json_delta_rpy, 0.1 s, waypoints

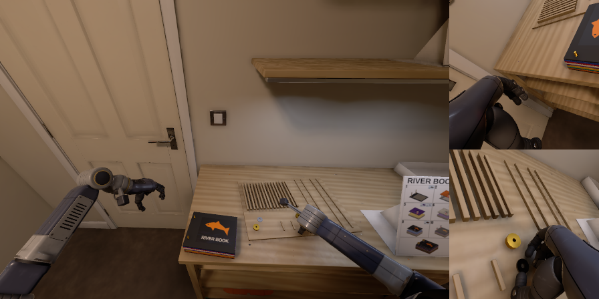R 449 -388 4, 0 0 -100, 61 -79 0, 14, tips 17 26 106, 18 68 107, 6 43 74, -10 41 66, -22 39 59. L 561 239 117, 0 0 -100, -66 75 0, 63, tips 15 -8 124, 23 -86 125, 6 -86 125, -10 -40 66, -21 -39 59. Base. Camera 121 -10 665, 82 -9 -57, -11 -99 0

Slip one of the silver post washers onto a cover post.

{"right": {"position": {"x": -0.3, "y": 0.5, "z": -0.9}, "rotation": {"roll": 0.2, "pitch": 0.6, "yaw": -0.1}, "grip": 0.11, "thumb": {"thumb_x": 0.4, "thumb_y": 0.9, "thumb_z": 0.0}, "index": {"index_x": 0.0, "index_y": -5.0, "index_z": 0.0}, "middle": {"middle_x": 0.1, "middle_y": 0.2, "middle_z": 0.1}, "ring": {"ring_x": -0.2, "ring_y": -0.7, "ring_z": 0.0}, "little": {"little_x": 0.3, "little_y": -0.2, "little_z": 0.6}}, "left": {"position": {"x": 0.0, "y": -0.2, "z": 0.1}, "rotation": {"roll": 0.1, "pitch": -0.1, "yaw": 0.4}, "thumb": {"thumb_x": 0.1, "thumb_y": -0.2, "thumb_z": 0.0}, "index": {"index_x": -0.1, "index_y": 0.2, "index_z": 0.0}, "middle": {"middle_x": 0.0, "middle_y": -0.4, "middle_z": 0.0}, "ring": {"ring_x": 0.0, "ring_y": -0.1, "ring_z": -0.1}, "little": {"little_x": -0.1, "little_y": -0.9, "little_z": -1.3}}, "base": {"forward": 0.1, "left": 0.8, "turn_left": 0.0}}
